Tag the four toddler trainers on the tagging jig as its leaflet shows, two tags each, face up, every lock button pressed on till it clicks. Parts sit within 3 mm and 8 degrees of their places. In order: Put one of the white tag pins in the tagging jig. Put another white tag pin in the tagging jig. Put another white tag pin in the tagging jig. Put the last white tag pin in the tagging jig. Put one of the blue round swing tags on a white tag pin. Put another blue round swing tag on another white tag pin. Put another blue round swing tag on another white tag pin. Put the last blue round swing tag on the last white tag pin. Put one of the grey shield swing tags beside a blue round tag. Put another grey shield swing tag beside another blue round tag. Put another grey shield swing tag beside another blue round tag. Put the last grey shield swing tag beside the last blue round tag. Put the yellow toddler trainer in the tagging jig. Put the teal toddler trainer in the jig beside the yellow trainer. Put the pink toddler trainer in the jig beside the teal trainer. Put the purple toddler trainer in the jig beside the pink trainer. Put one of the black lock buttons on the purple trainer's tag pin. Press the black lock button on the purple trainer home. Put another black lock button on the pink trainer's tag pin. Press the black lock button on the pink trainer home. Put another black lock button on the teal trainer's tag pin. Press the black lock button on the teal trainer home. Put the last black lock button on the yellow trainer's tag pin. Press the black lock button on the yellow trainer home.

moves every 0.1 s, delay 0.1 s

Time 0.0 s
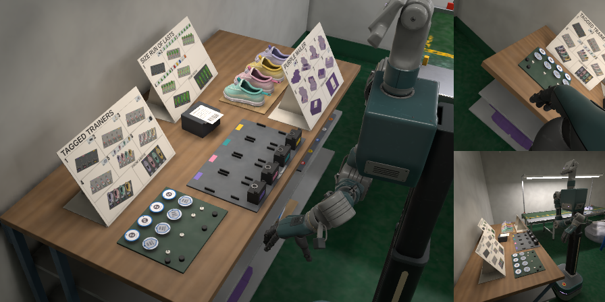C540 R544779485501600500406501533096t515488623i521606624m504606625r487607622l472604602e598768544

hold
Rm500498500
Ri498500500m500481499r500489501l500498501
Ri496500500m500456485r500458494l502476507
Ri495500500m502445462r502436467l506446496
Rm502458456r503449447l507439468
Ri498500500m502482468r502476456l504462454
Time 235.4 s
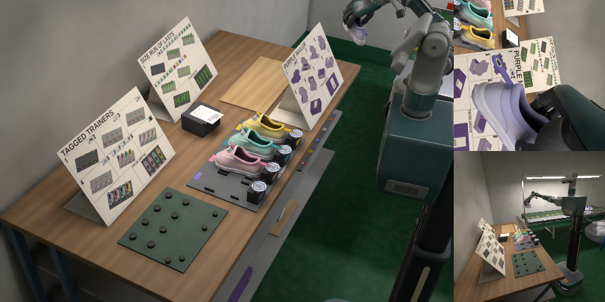C540 R623723713491588546402500481032t515523624i520570625m504571625r487570621l472569609e681703627

B524540468
B522536471
B519532474
B517527478
B514523482
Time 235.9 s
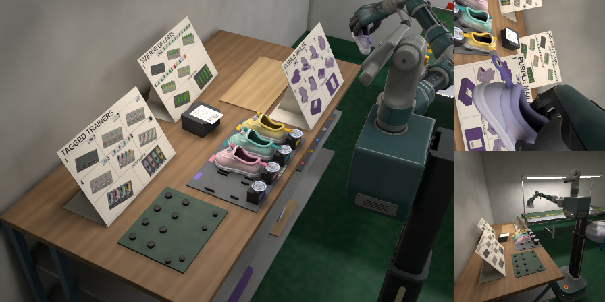C540 R627723698496588547400500493032t515523624i520570625m504571625r487570621l472569609e675703606

B511519486
B508515489
B506509492
B503504496
hold
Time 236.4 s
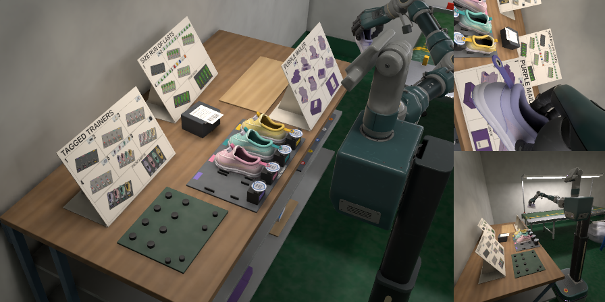C540 R627723691499588547400500498032t515523624i520570625m504571625r487570621l472569609e671703596

hold
hold
hold
hold
Rt498517496
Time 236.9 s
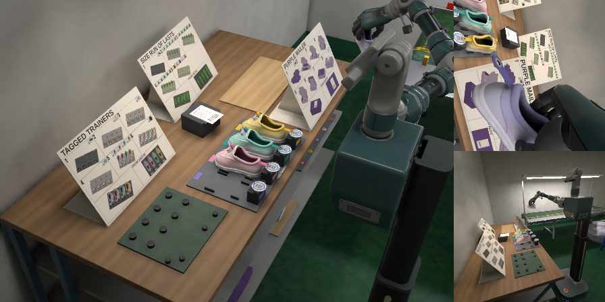C540 R628724691499588547400500498032t515523624i520570625m504571625r487570621l472569609e671703596

hold
hold
hold
R486504488500497500500
R472510478500493500500
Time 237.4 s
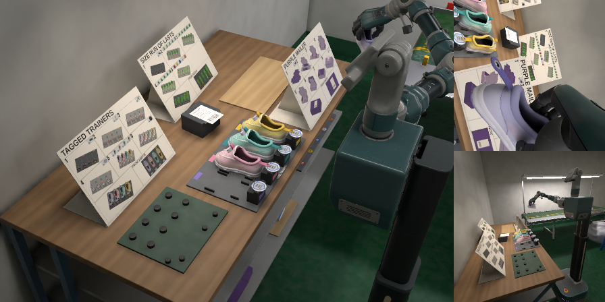C540 R628724691499588547400500498032t514523624i520569625m504571625r487571621l472569609e671703596

R462514470500491500500t501518496
R458516467500490500500
R457517466500490500500
R457517467500490500500
R457517467500490501500
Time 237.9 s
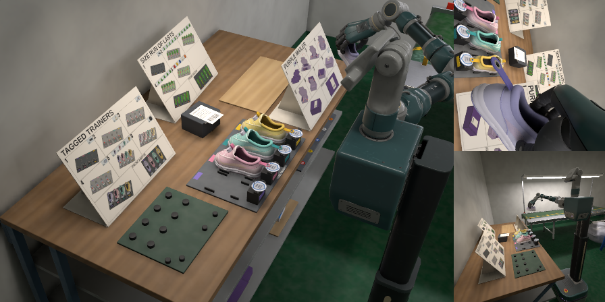C540 R609731677492588546402500483032t514523624i520569625m504571625r487571621l472569609e674705592

R457517467500489501500
R457516466499489501500
R457516466499489500500
R457517467500490500500
R457517467500490500500
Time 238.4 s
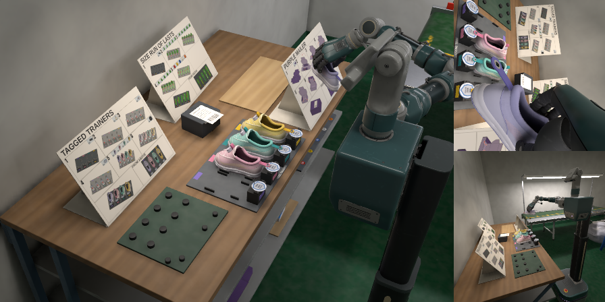C540 R587740659483588544406500465032t514523624i520569625m504571625r487571621l472569609e674706592

R457517467500490501500
R457516467500489501500
R457516467500489500500
R457516466500490500500e480501521
R458517466500490500500e478502522
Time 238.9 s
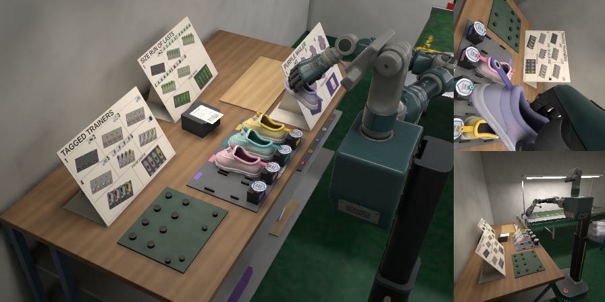C540 R564750642475588540415499448032t514523624i520569625m504571625r487571621l472569609e667704600

R458516467500490501500t502518495e474501522
R458516467500489501500e471500523
R458517467499489500500e467501523
R457516466500490500500
R457516467500490501500
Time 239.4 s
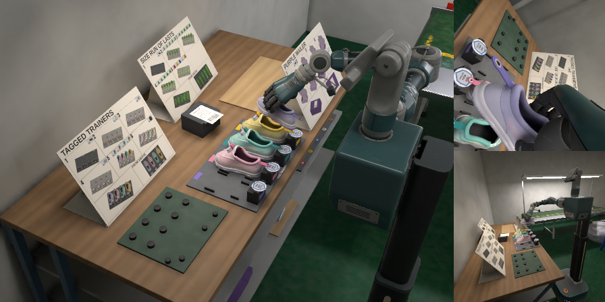C540 R541759625468588534426499433032t515523624i520569625m504571625r487570621l472569609e652705612

R458516466500490501500
R459516467500490500500
R458516466500490500500
R458516466500489501500e451505513
R458517466500489501500e451504510
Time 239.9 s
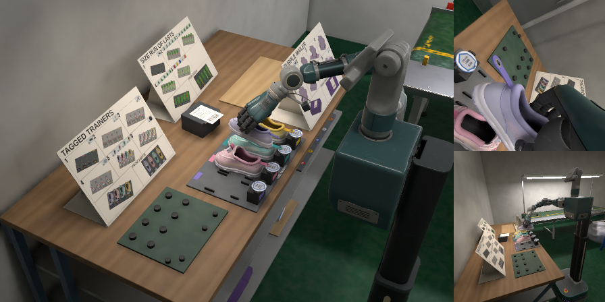C540 R519768608463589528439499420032t515524624i520570625m504571625r487570621l472569609e629708622

R460518468500490501500
R466526472500491500500
R474533478500493500500
R485540486
R493542493500499501500
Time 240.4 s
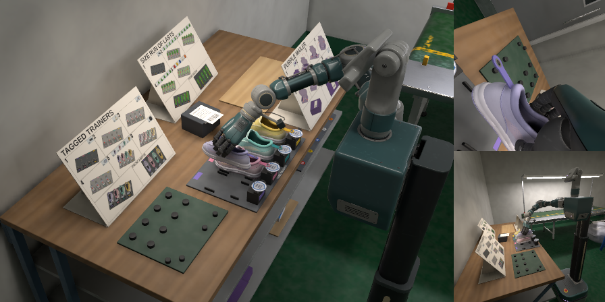C540 R499781593458589520454499411032t515524624i520570625m504571625r487570621l472569609e604713624

R499539497e490516497
R501532498t500517495
R500518498
R501507498
hold
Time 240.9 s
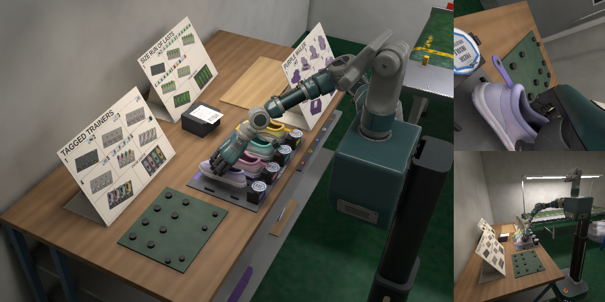C540 R497800591458588520455498411032t515523624i520569625m504571625r487570621l472569609e598721623

hold
hold
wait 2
R501498498
hold
hold
